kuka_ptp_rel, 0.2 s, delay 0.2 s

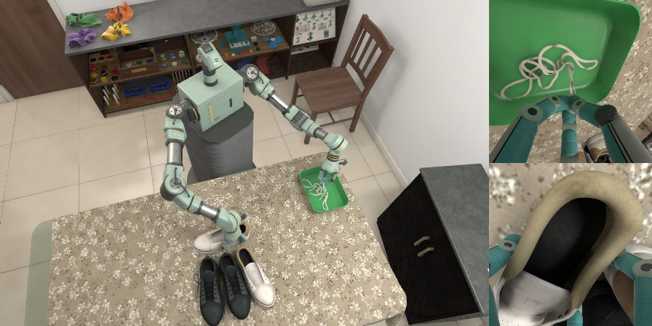R joints 91 41 -117 76 -105 76 -147, 568 -322 55, 1 0 -100, 94 -34 1, 81, tips 0 -70 145, 33 25 145, -25 23 144. L joints 54 20 -19 67 90 -120 -115, 659 218 119, 23 -37 -90, 96 20 17, 0, tips 0 4 148, 5 -5 148, -5 -5 148. Torso joints 349. Base. Camera 994 -568 1564, -41 32 -85, 64 77 -1

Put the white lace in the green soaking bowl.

R: GRIP(66.0)
L: PTP_REL {A1 0.26, A2 -0.20, A3 -0.07, A4 -0.33, A5 -0.14, A6 0.06, A7 -0.05}
L: GRIP(40.1)
